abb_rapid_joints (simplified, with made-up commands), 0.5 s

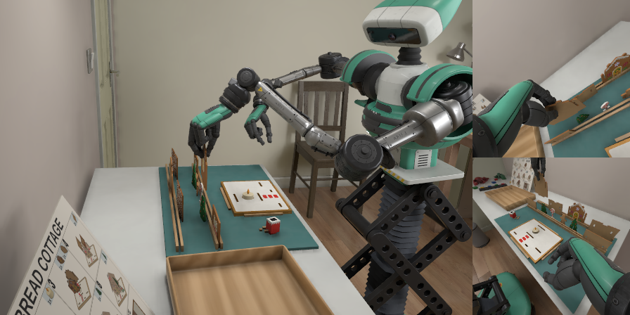R joints 56 94 -64 116 127 -49 -12, 377 -267 959, -33 46 -82, 88 47 -9, 8, tips 15 30 124, 15 63 125, 7 43 74, -10 40 66, -21 39 60. L joints 66 13 -38 79 23 -91 33, 644 85 1035, 1 1 -100, -100 0 -1, 0, tips 15 -39 125, 24 -54 126, 7 -54 125, -10 -43 55, -22 -42 51. Torso joints 274. Base. Camera 788 1154 1387, -20 -93 -32, -98 20 5
T_ROB_R: MoveAbsJ [55.6,94.2,-64.3,116.0,127.1,-49.1,-11.8], v10, fine, tool0;
T_ROB_R: g_MoveTo 8.3;
T_ROB_R: Set_thumb [14.6,30.0,124.2];
T_ROB_R: Set_index [15.4,63.3,125.4];
T_ROB_R: Set_middle [6.6,43.3,73.9];
T_ROB_R: Set_ring [-9.6,40.4,65.8];
T_ROB_R: Set_little [-21.4,39.5,59.6];
T_ROB_L: MoveAbsJ [66.1,12.8,-37.6,79.4,23.4,-90.9,32.5], v10, fine, tool0;
T_ROB_L: g_MoveTo 0.0;
T_ROB_L: Set_thumb [15.2,-39.5,124.5];
T_ROB_L: Set_index [24.3,-53.7,125.7];
T_ROB_L: Set_middle [6.6,-54.2,125.4];
T_ROB_L: Set_ring [-10.3,-43.3,55.4];
T_ROB_L: Set_little [-22.0,-42.4,50.7];
Set_torso [273.7];
Set_base [0.0,0.0,0.0];

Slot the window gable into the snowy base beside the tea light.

T_ROB_R: MoveAbsJ [55.6,94.2,-64.2,116.1,127.1,-49.2,-11.7], v10, fine, tool0;
T_ROB_R: g_MoveTo 8.6;
T_ROB_R: Set_thumb [14.6,29.9,124.2];
T_ROB_R: Set_index [15.0,63.8,125.4];
T_ROB_R: Set_middle [6.5,43.2,74.0];
T_ROB_R: Set_ring [-9.7,40.4,66.5];
T_ROB_R: Set_little [-20.9,39.0,60.0];
T_ROB_L: MoveAbsJ [62.9,12.3,-52.2,93.4,22.4,-96.6,52.0], v300, fine, tool0;
T_ROB_L: g_MoveTo 0.1;
T_ROB_L: Set_thumb [16.2,-50.5,121.0];
T_ROB_L: Set_index [22.8,-47.7,123.5];
T_ROB_L: Set_middle [5.7,-48.6,122.5];
T_ROB_L: Set_ring [-10.6,-43.6,55.3];
T_ROB_L: Set_little [-21.6,-42.4,50.6];
